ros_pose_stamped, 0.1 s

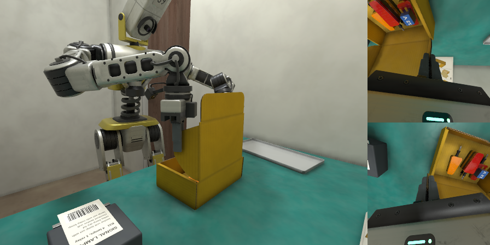R 536 -103 965, 5 0 -100, -59 80 -3, 3. L 495 176 968, 60 -20 -77, 36 93 3, 3. Base. Camera 906 -374 1129, -77 60 -22, 61 79 3
right_pose: {position: {x: 0.5365, y: -0.1027, z: 0.9653}, orientation: {x: -0.313, y: 0.950, z: -0.005, w: 0.024}}
right_gripper: {position: 0.0027}
left_pose: {position: {x: 0.4946, y: 0.1758, z: 0.9680}, orientation: {x: 0.175, y: 0.925, z: -0.047, w: 0.335}}
left_gripper: {position: 0.0029}
base: {forward: 0.0000, left: 0.0000, turn_left: 0.000}

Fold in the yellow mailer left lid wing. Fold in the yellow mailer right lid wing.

right_pose: {position: {x: 0.5243, y: -0.0948, z: 0.9612}, orientation: {x: -0.198, y: 0.979, z: -0.003, w: 0.055}}
right_gripper: {position: 0.0046}
left_pose: {position: {x: 0.4843, y: 0.1619, z: 0.9619}, orientation: {x: 0.068, y: 0.912, z: -0.007, w: 0.403}}
left_gripper: {position: 0.0045}
base: {forward: 0.0002, left: -0.0001, turn_left: 0.000}
